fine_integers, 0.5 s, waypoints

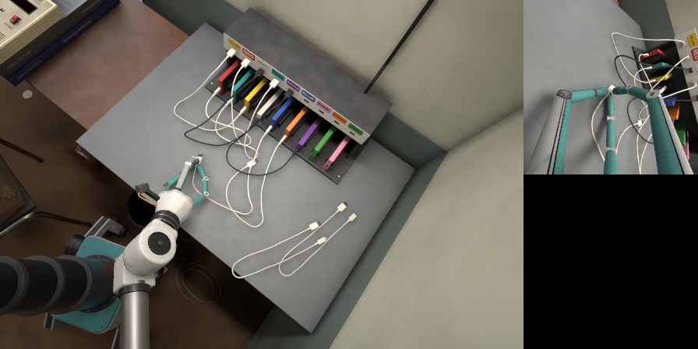R 414 -266 19, 83 9 -56, 37 -83 41, 10, tips 0 -12 199, 10 5 199, -10 6 198. Base. Camera 180 -464 841, 32 3 -95, 33 -94 8
41369,-26621,1925,24832,8142,13657,1004,0,-1169,19871,956,534,19874,-1005,582,19848,0,0,0

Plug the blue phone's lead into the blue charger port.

41459,-26600,1405,24839,8160,13660,1408,0,-1346,19987,1118,663,19953,-1218,737,19948,7,5,-1
